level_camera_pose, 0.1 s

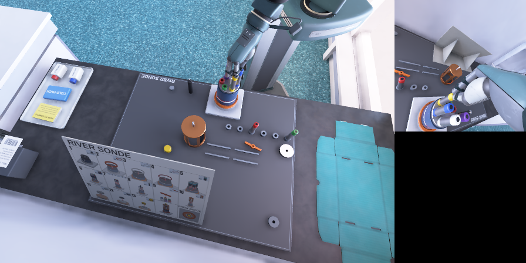R 114 489 393, -1 100 -1, -76 -1 -65, 0, tips 15 41 124, 24 51 126, 7 48 124. Base. Camera 732, -2 93 36, 100 2 0
R528622348499600499424499435000t500500500i500500500m500500500 B500500500

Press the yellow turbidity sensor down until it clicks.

R529625349500600500424500435000t500507498i499496498m499497499
